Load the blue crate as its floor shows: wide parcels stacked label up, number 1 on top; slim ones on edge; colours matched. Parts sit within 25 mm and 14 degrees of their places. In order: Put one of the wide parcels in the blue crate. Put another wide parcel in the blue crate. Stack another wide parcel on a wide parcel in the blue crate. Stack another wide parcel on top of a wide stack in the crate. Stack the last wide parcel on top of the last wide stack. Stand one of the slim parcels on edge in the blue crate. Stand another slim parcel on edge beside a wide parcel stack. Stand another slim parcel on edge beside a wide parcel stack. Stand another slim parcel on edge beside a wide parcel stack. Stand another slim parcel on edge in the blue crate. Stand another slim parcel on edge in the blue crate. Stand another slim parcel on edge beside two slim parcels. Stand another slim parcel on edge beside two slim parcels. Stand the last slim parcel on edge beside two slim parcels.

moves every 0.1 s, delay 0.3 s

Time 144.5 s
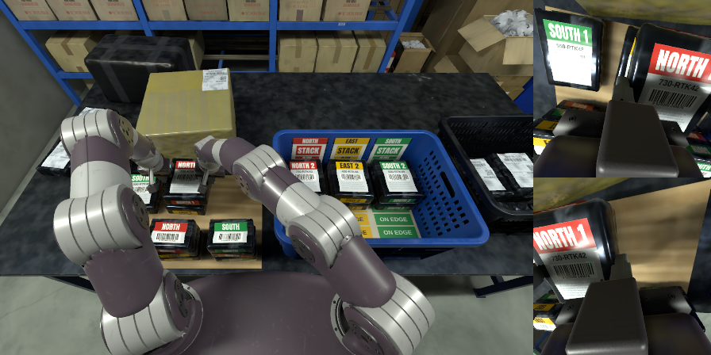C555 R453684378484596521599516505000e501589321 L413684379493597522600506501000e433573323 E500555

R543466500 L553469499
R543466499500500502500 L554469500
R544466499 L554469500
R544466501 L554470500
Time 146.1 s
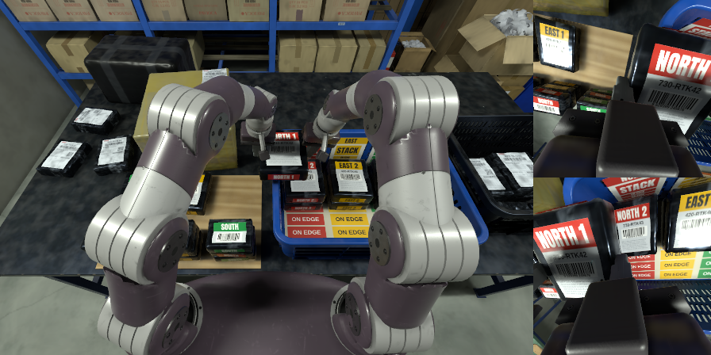C555 R538651381484596521599516504000e549554313 L498653381493598520600507501000e478562315 E500555

R527542504 L539541507
R523542503 L534541507
R517535501 L529534505
R511525500 L522522504
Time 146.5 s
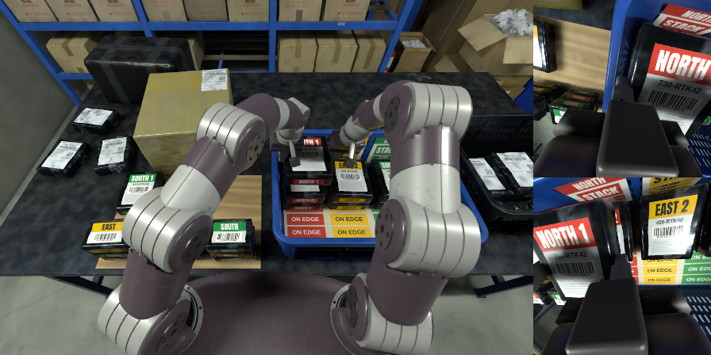C555 R557665383484596521599516503000e558564321 L517666383492598520600508501000e489577321 E500555

R503512498 L514510501
R496503497 L508501500
hold
hold
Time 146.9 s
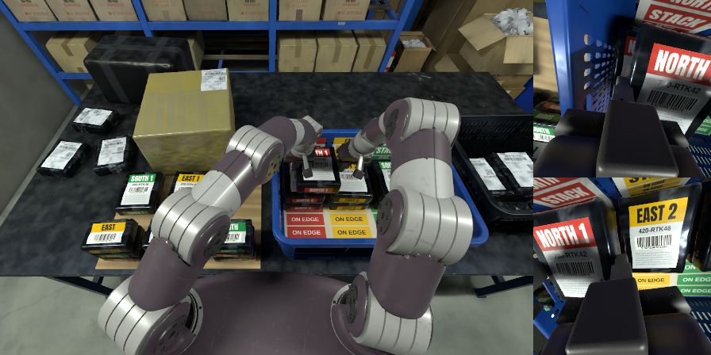C555 R565679384484596521599516503000e563573325 L525680384492598520600508500000e494589323 E500555

hold
R495506503499498502500 L507504504
R496513507 L507511508501499498500
R496515507499498502500 L506513508
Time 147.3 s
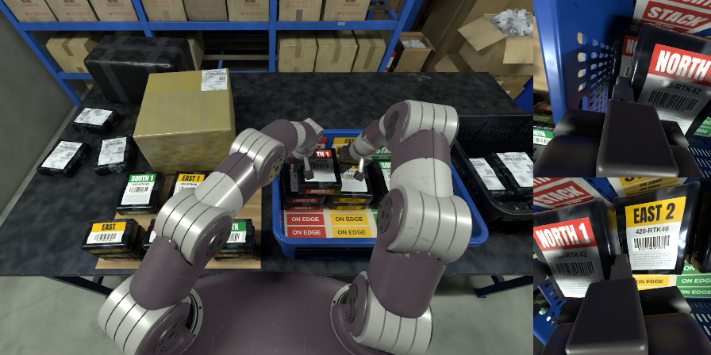C555 R566679385484596521599515503000e563573325 L526681384493598520600507501000e495589323 E500555

R495513505 L505511506
R497507500500499502500 L502506503
R499501498 L499500500
R501498497 L496496498
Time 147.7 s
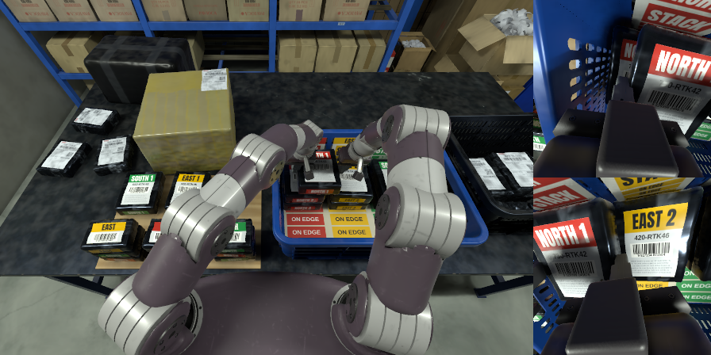C555 R567684388484597520599515505000e564580328 L526686387493598520600507502000e495596325 E500555

R502498498 L495492499
R502498499500501502500 L496482500
R499498499 L498475499
R493497498500501501500 L499474499
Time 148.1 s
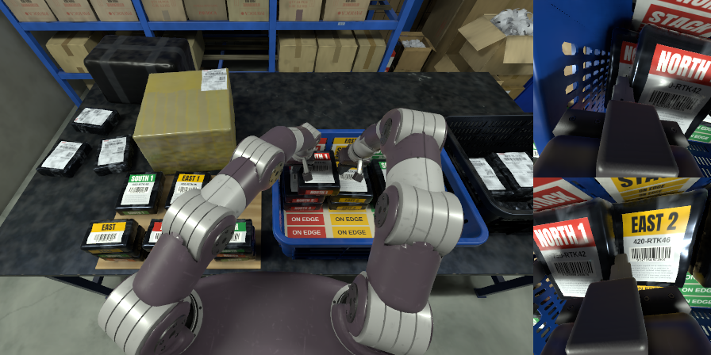C555 R567686388483596520598517506000e565581329 L525687388494598521600506501000e494595326 E500555

R486498498500501499500 L499480498
R481498498 L499484499
R478499499500500498500 L498487499
R479499499 L498489499
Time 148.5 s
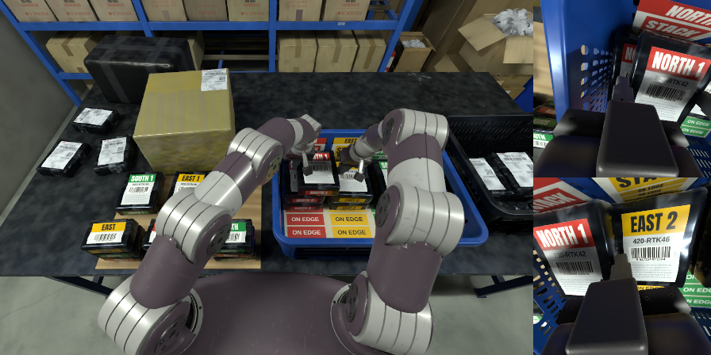C555 R566685388481596520598518504000e564580329 L525678388494598521600506501000e493588324 E500555

R482499499500500499500 L499490499
R489499499 L500493499
hold
hold
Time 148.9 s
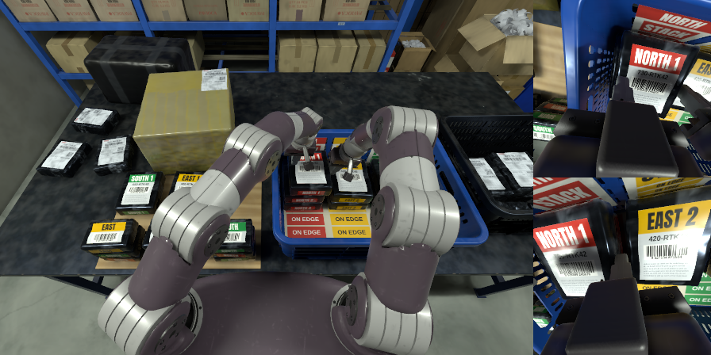C555 R558685388484597520599516503000e559579329 L525673388494598521600506501000e493585324 E500555

hold
hold
hold
R498498498 L497499498
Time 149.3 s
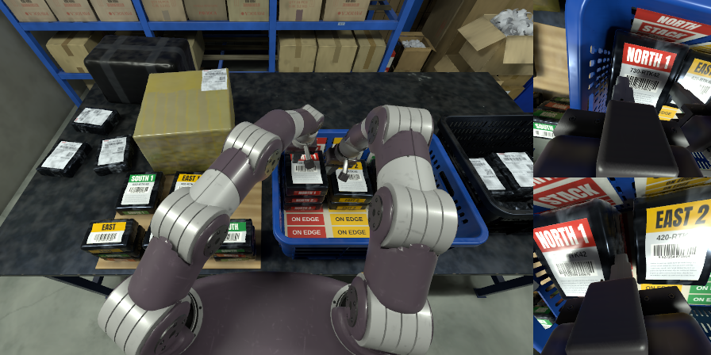C555 R556685388484597520599516503000e558579329 L525672388494598521600506502000e493585324 E500555

hold
L497499498
R498499499
hold
L499498499
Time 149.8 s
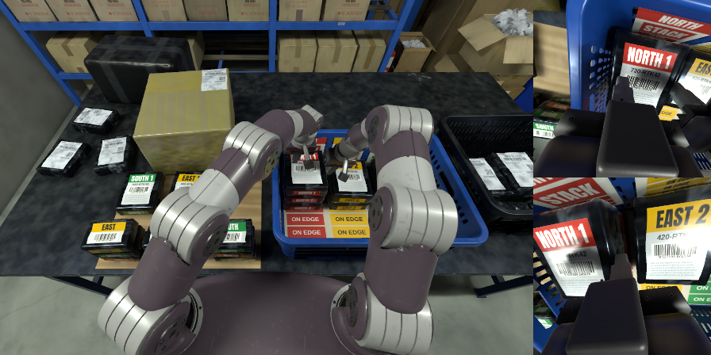C555 R556685388484597520599516503000e558579329 L525672388494598521600506502000e493585323 E500555

hold
R500493499
R501480499 L498498499
R498465499 L494494498
R489454498 L485484497501500499500
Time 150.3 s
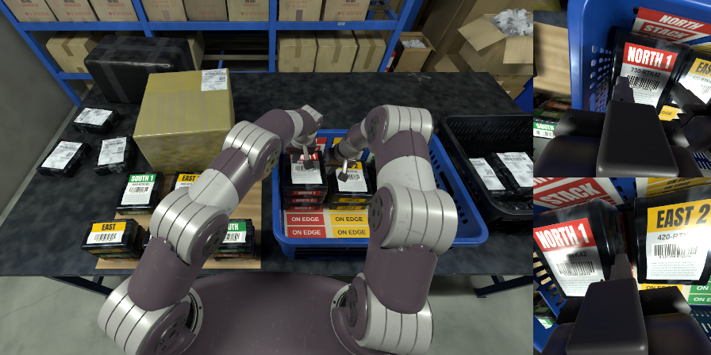C555 R556685388484597520599516503000e558578329 L525672388494598521600506502000e492584323 E500555

R478451498501500500500 L475475497502500498500
R467454498502500500500 L464471496502500498500
R460464498502500500500 L456474496502500498500
R454478497502500500500 L449484496502501498500
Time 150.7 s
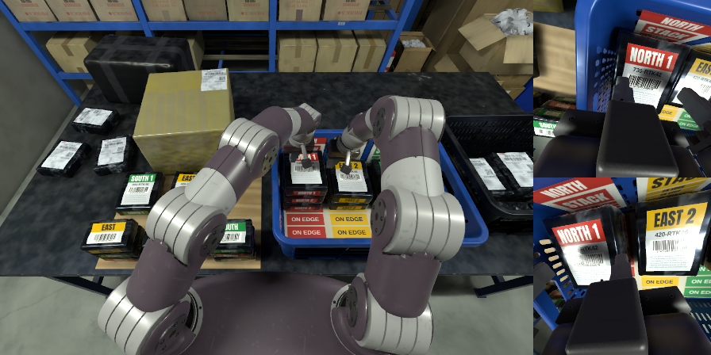C555 R553670388484596521599516503000e554566323 L520668387495597522600505502000e488577321 E500555

R451490497503499500500 L445493496503501498500
R449497498503499500500 L444498496503500498500
R449499497503500501500 L444499495503500498500
R449500497503500501500 L444499495503501498500
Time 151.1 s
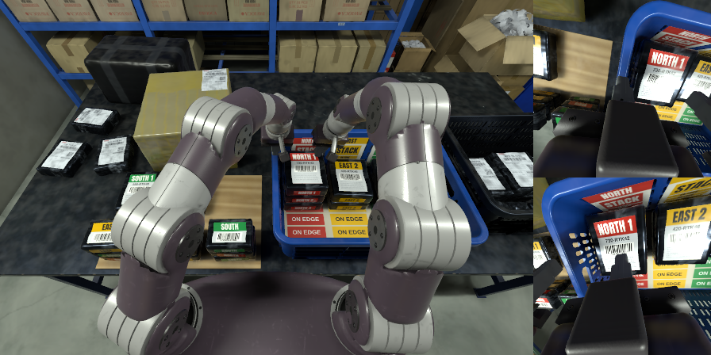C555 R536657387484596524599515504000e545559318 L502659387499597525600501501000e476564318 E500555

R450501497503499501500 L444501495503501498500
R450504497503499500500 L444504495503500498500
R451508497504499500500 L445508496503500498500
R452514497504500501500 L447514496503500498500
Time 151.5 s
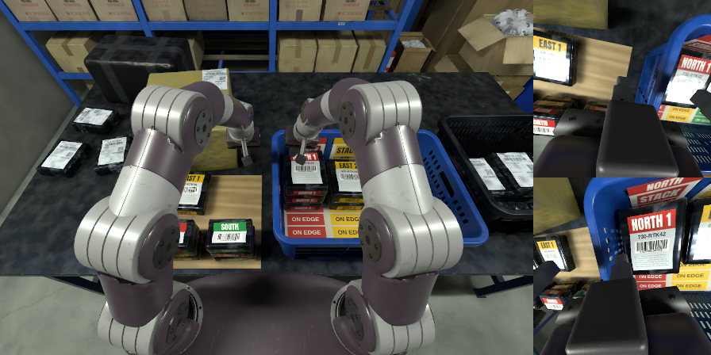C555 R515657386484595528599515505000e534559317 L478659385503595530600497500000e462558315 E500555

R454519497503500501500 L449520496503501498500
R455524497503499501500 L451524496503501498500
R457527498503499501500 L452527496
R458528498503500501500 L453527496503501499500
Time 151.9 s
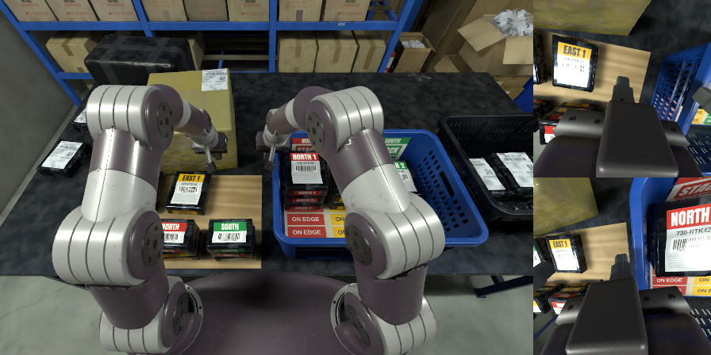C555 R494662385484593533599515506000e523564318 L455664384507594534600493499000e450560315 E500555

R458528497503500501500 L453528496503501498500
R458528497503499501500 L453528496503501498500
R458528497503499500500 L453528496503501499500
R458528498503500500500 L454527496503500499500
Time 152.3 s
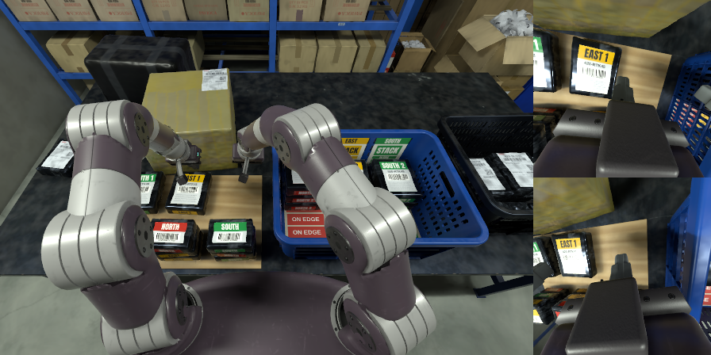C555 R475674384483592536599515507000e511576319 L434675383511592537599489498000e437571316 E500555

R459529498504500501500 L454527496503500498500
R459529497 L455527496503501498500
R462526498503499501500 L458525497503501499500
R471520498 L467519498
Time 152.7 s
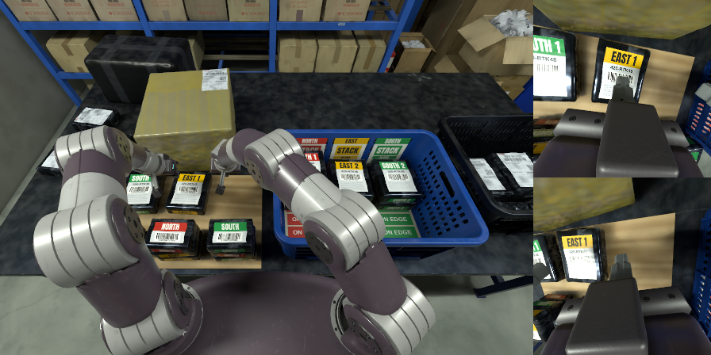C555 R457686384483590539599515508000e500592319 L414688381514590540599486497000e424585316 E500555

R482513498502500501500 L479512498501500500500
R493505499 L492504499501500500500
L500500498
hold
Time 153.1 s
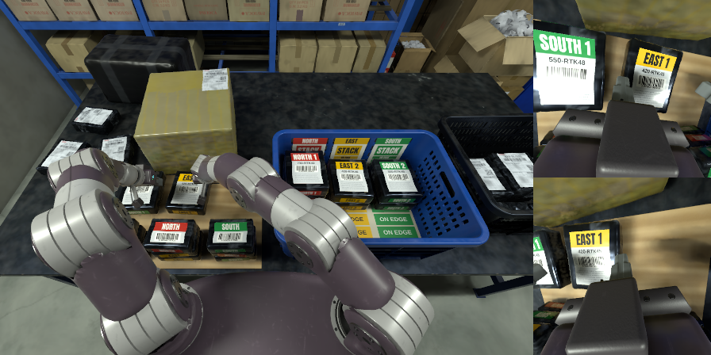C555 R443696383483589542598515509000e494607317 L398698380517589543599484495000e415596315 E500555

L501499499
hold
hold
R502499500 L503498500
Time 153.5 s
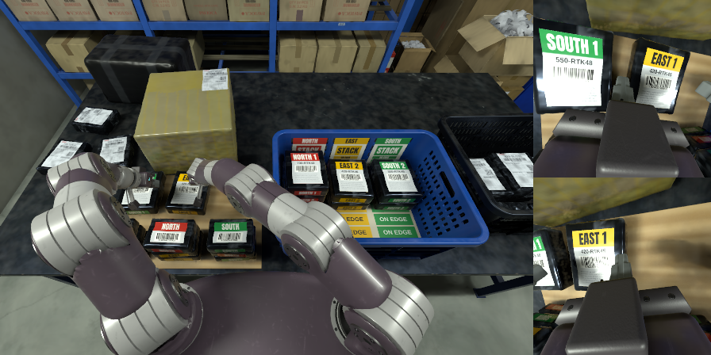C555 R441697383482589543598515509000e493608317 L396699380517588544599484495000e414596315 E500555

R503499500
L503499500
hold
hold
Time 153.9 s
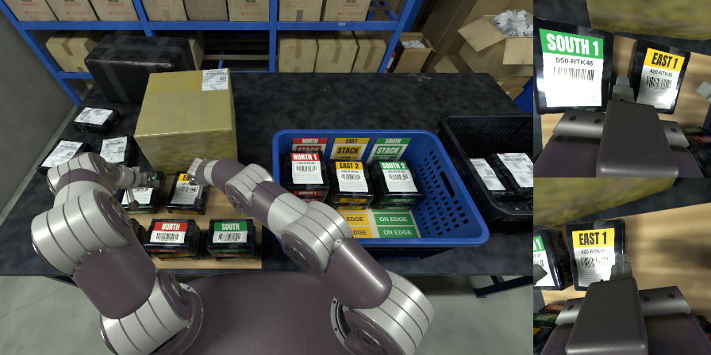C555 R441697383482589543598515509000e493608317 L397699380517588544599484495000e415596315 E500555

hold
B500505500
B500515500
L499499499 B500528500
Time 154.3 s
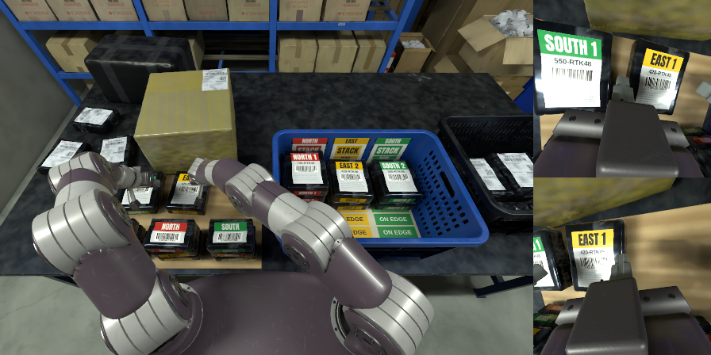C555 R441697383482589543598515509000e493608317 L397699381517588544599484495000e415597315 E500555

B500540500
B501549500
B501554500
B500555500
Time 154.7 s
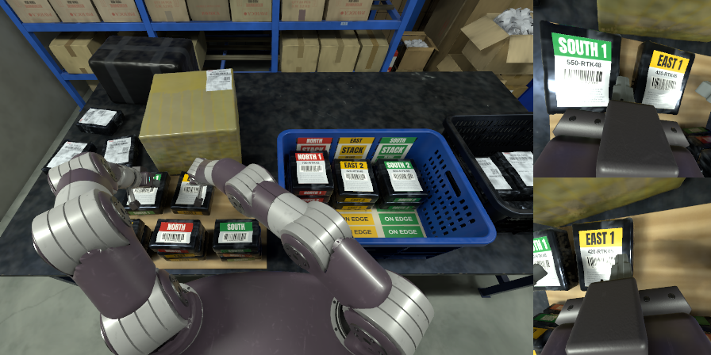C555 R440697383482589543598516509000e491608317 L396698381516589544599484495000e413597315 E500555

B500551500
B500544500
B500534500
B500521500
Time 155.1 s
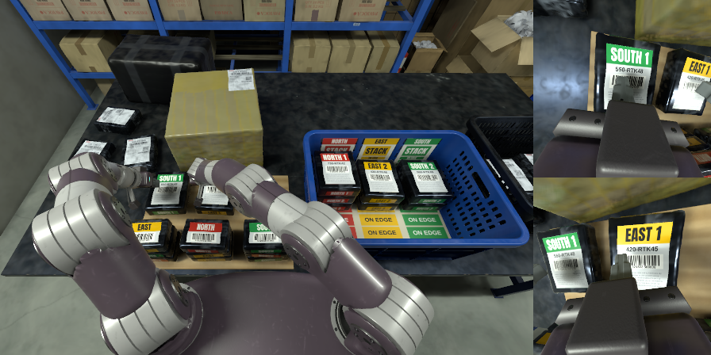C555 R442697383482589543598515509000e494608317 L397699381517588544598483495000e416597315 E500555

B501509500
hold
hold
hold
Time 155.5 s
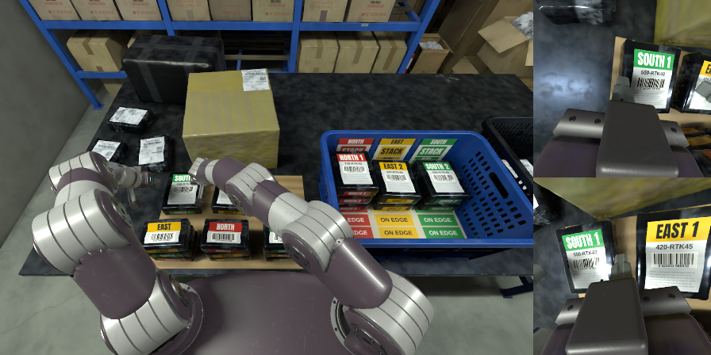C555 R443697383482589543598515509000e495607318 L399699381517588544598483495000e417596316 E500555

hold
hold
hold
hold
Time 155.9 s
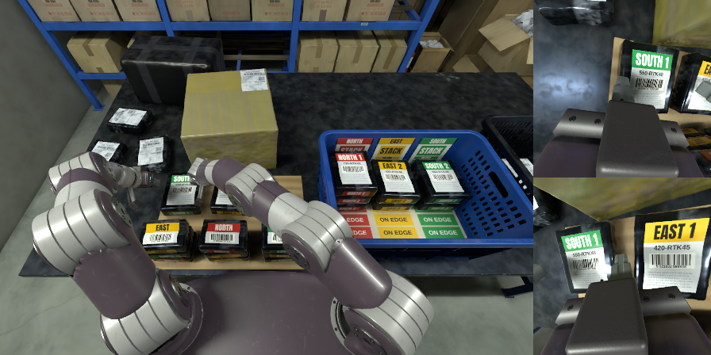C555 R441697383482589543598515509000e493608317 L397699381517588544599484495000e414597315 E500555

R501501498 L502500499
R497511496 L499511498
R493522495501499500500 L497523497500500501500
R494528495 L497528498
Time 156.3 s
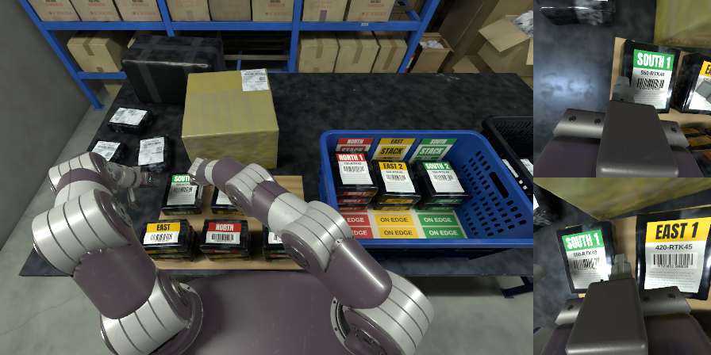C555 R441698383482589543598516509000e493608317 L397699381517588544599484495000e415597315 E500555

R497527497 L500527499
R498522498 L503522499
R497516499 L505516498
R495508499 L507508498
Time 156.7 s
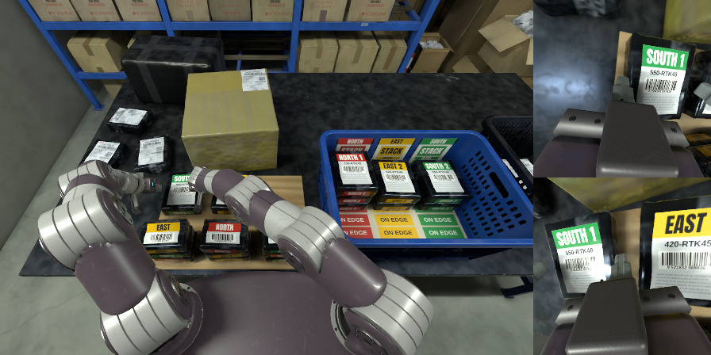C555 R439708382482589543598515510000e492620316 L396710380516589543599484495000e414606317 E500555

R494503498 L509502499
R495499498
R496499498500499501500 L506499499
hold
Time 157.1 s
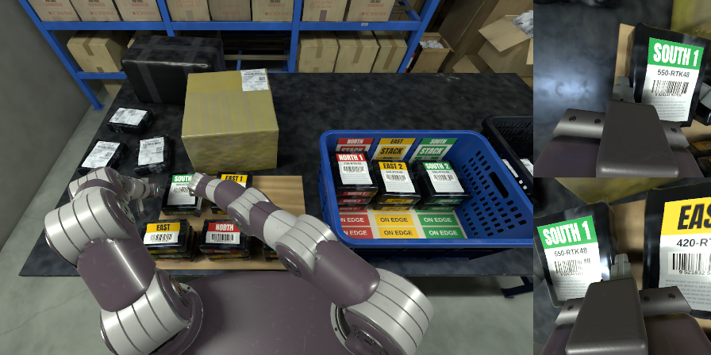C555 R437713382483589543598515510000e492629315 L398715380515589544599485496000e414610317 E500555

hold
R497484495499499502500 L506485496499501498500
R499468492498499502500 L508468492498501498500
R504452491497499502500 L514456489496501498500
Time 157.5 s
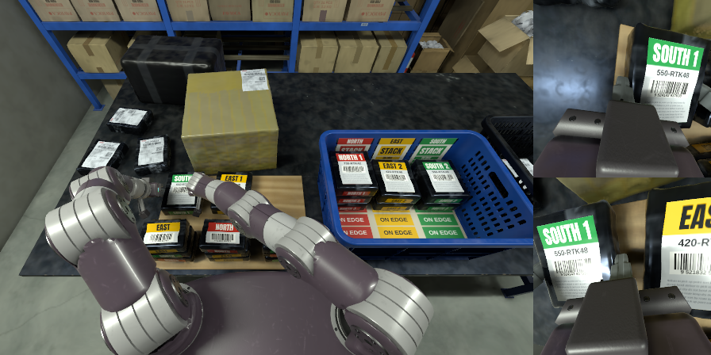C555 R437713382483589543599514510000e492630315 L397715380514589544599486496000e415610317 E500555

R513448489495500502500 L524452488495501498500
R526451491495500502500 L537456491495501498500
R536459493495500502500 L547464494496501498500
R543467496 L554473497497501498500
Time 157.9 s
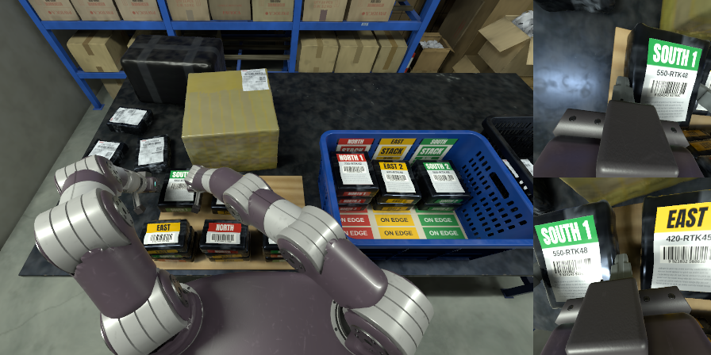C555 R439701379483590540598515509000e492614315 L400702377514590540599486497000e417599315 E500555

R546473498497499501500 L557477498497502498500
R547475498496499501500 L558479497497502497500
R547475497496500502500 L558479497496502497500
R547476497496500502500 L558478497496501497500
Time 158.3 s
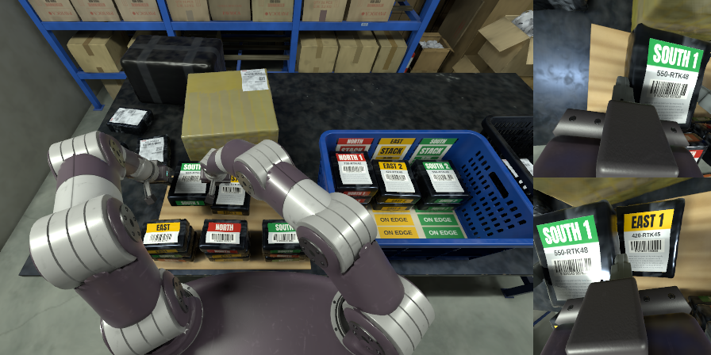C555 R456686377483592535598515508000e499590317 L417687376514593535599486498000e426581314 E500555

R547476497496500501500 L558478497496501497500
R547476498496500501500 L558478497496502498500
R547476498497500502500 L559478497497502498500
R547476498498500502500 L559478498498501497500
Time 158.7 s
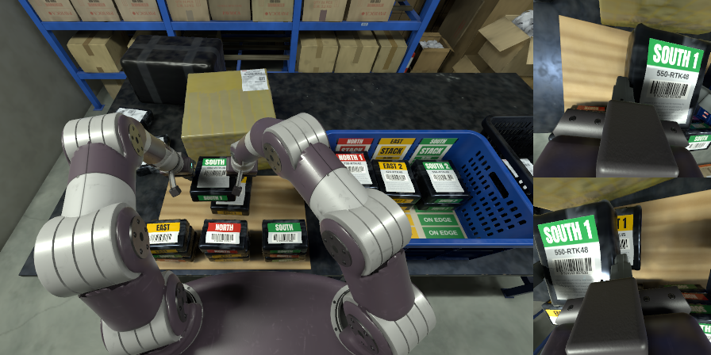C555 R480677376483594529599516507000e515572318 L441678375514594530599486498000e441568314 E500555

R547476498 L558478498499501497500
R547476498 L558477498
R546477498 L558477499
R547478498 L558477499
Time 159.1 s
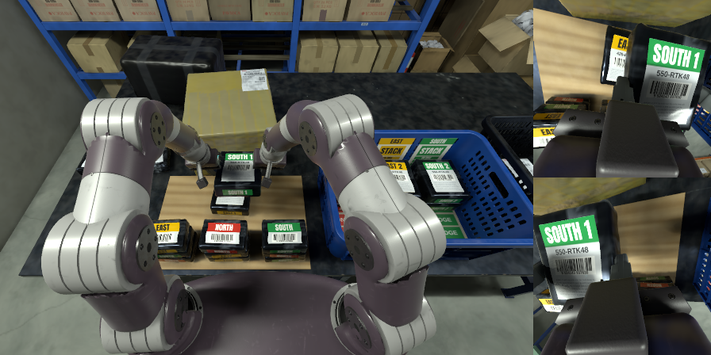C555 R502668376483595526599516506000e528562315 L463669375514595526599486498000e453561313 E500555

R547478499 L558477499500501497500
R547478499 L558477499
R547478498 L558477500500502497500
R547481497 L559479500501502497500
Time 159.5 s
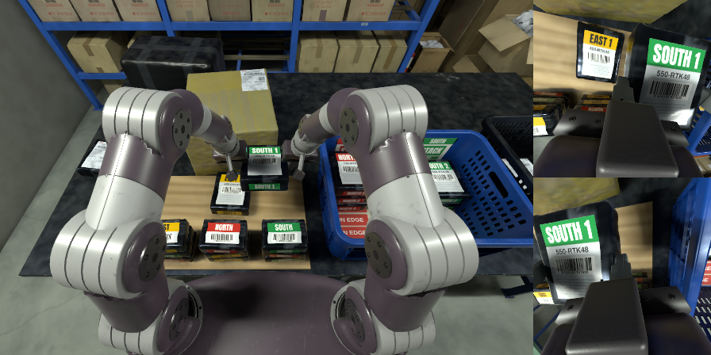C555 R524659376483595526599516506000e540556311 L484661375514596526599486498000e464556311 E500555

R548484498501501502500 L560482499
R549488498502501502500 L561486500503501497500
R549492498503500501500 L561489500504501497500
R549496498504500501500 L562492501505501497500
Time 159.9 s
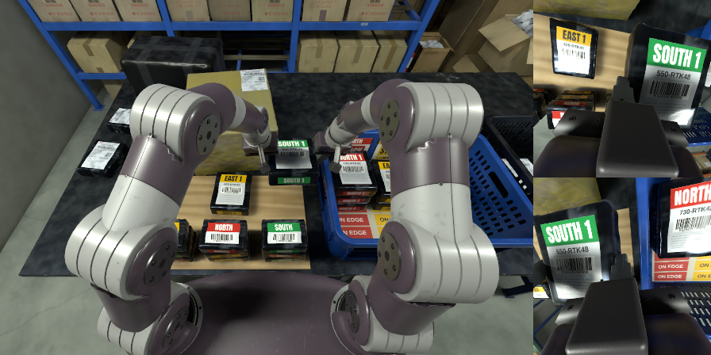C555 R546651376483595527599516505000e551552307 L506653375514596526599486497000e474556309 E500555

R549497498505500502500 L562494501506501496500
R549498498506500502500 L561495501507502496500
R548501499506500501500 L561497502508502497500
R546508502506500501500 L559504505509501497500
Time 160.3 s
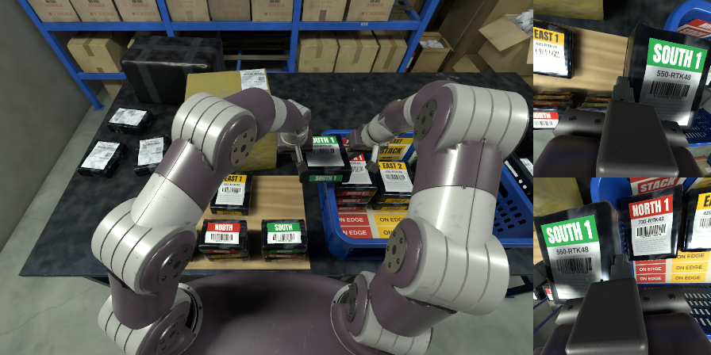C555 R569649376484593533599515505000e561552305 L529651375514594531599487496000e486560309 E500555

R541516506506499502500 L554511508508501496500
R528520507504499502500 L542514509506502496500
R515518505 L528513508504502496500
R502511502 L516506504
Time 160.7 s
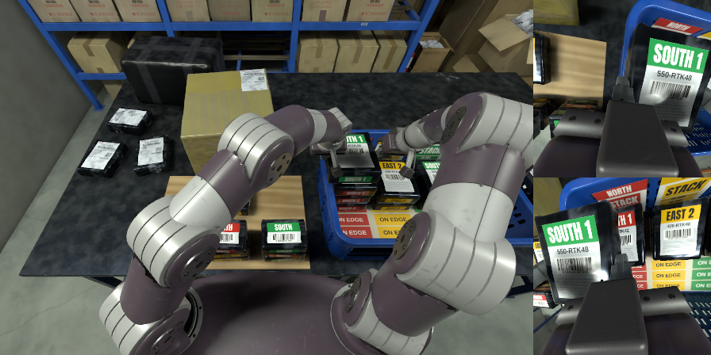C555 R591652378484589542599514507000e572558306 L551655378514591540599487494000e498571310 E500555

R495503498 L508498501
hold
R492500496500499502500 L506494499502501497500
hold
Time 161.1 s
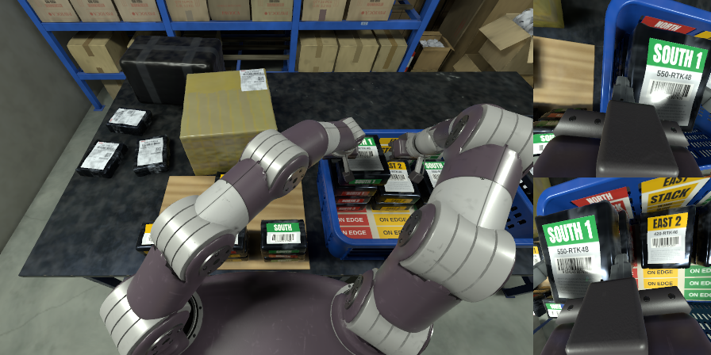C555 R597657380484589544599514507000e576563308 L557660379515590542599487493000e502578311 E500555

hold
hold
hold
R492499497
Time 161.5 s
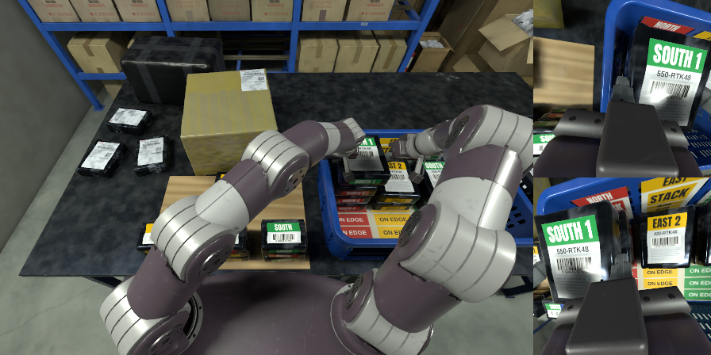C555 R597657380485588544599514507000e576563308 L557660379515589542599487493000e502578311 E500555

hold
B500499500
B500498500
B500496500
B500495500
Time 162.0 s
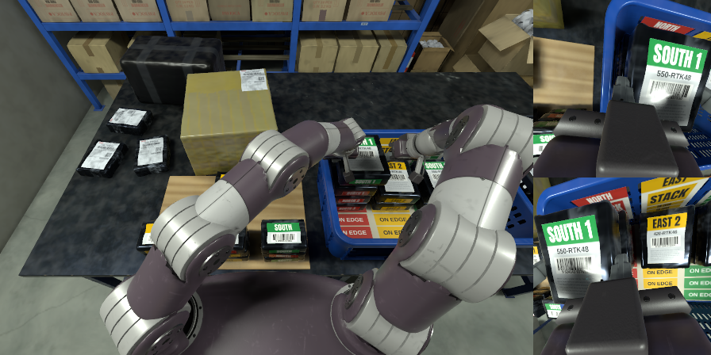C555 R597657380485588544599514507000e576563308 L557660379515589542599487493000e502578311 E500555

B500493500
B500492500
B500491500
B500490500
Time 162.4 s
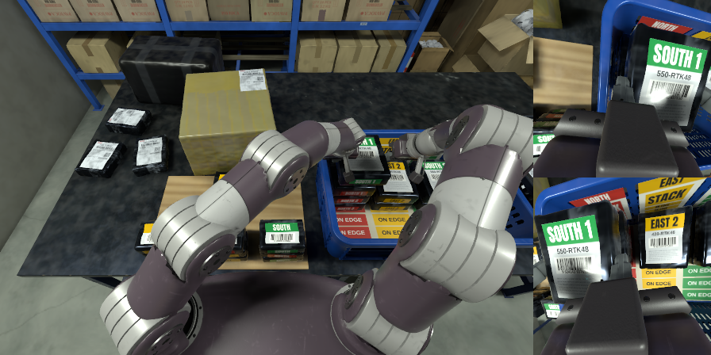C555 R597657380485588544599514507000e576563308 L557660379515589542599487493000e502578311 E500555

B500490500
B500490500
B500490500
B500490500
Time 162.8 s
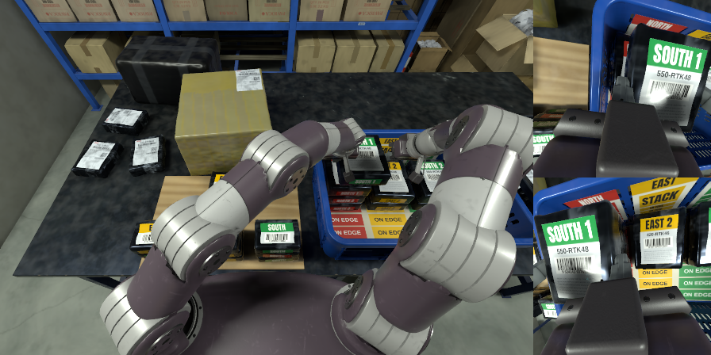C555 R597657380485588544599514507000e576563308 L557660379515589542599487493000e502578311 E500555

B500490500
B500491500
B500492500
B500494500
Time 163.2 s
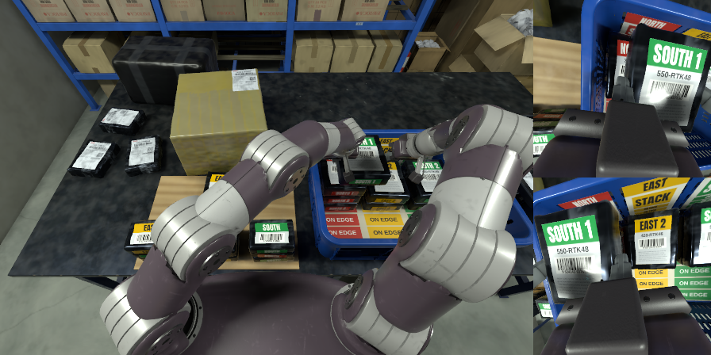C555 R597657380485588544599514507000e576563308 L557660379515589542599487493000e502578311 E500555

B500495500
B500496500
hold
hold
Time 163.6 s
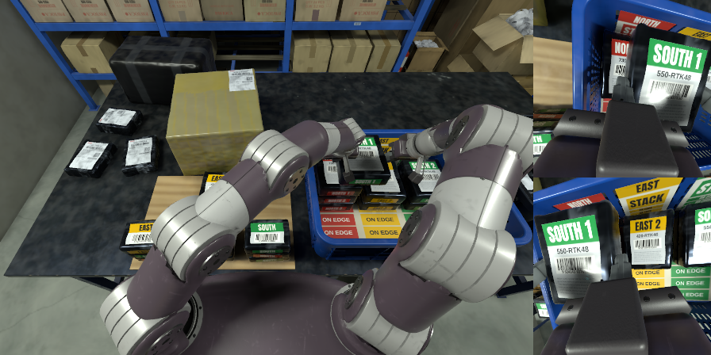C555 R597657380485588544599514507000e576563308 L557660379515589542599487493000e502578311 E500555

B500499500
B500497500
B500495500
B500494500
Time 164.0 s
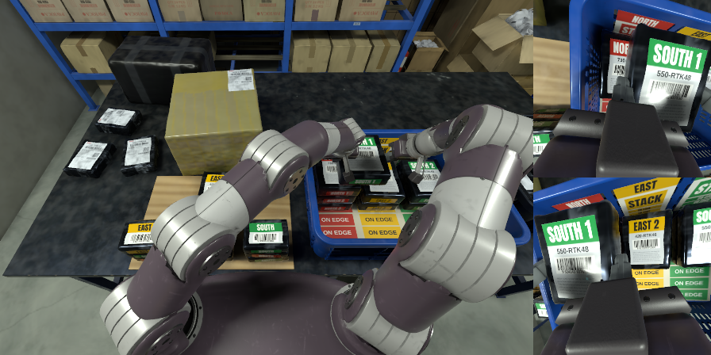C555 R597657380485588544599514507000e576563308 L557660379515589542599487493000e502578311 E500555

B500492500
B500491500
B500491500
B500490500
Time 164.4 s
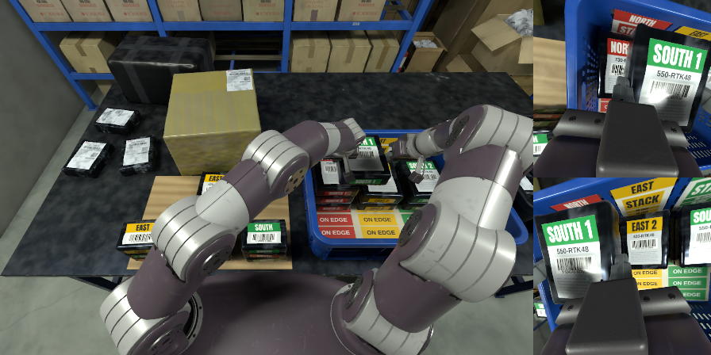C555 R597657380485588544599514507000e576563308 L557660379515589542599487493000e502578311 E500555

B500489500
B500490501
L506495499 B500490500
B500490500
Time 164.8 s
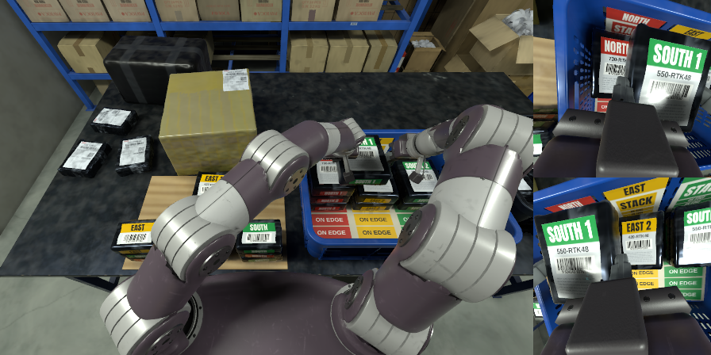C555 R597657380485588544599514507000e577563308 L557660379515589542599487493000e502578311 E500555

B500491500
B500493500
B500494500
B500495500
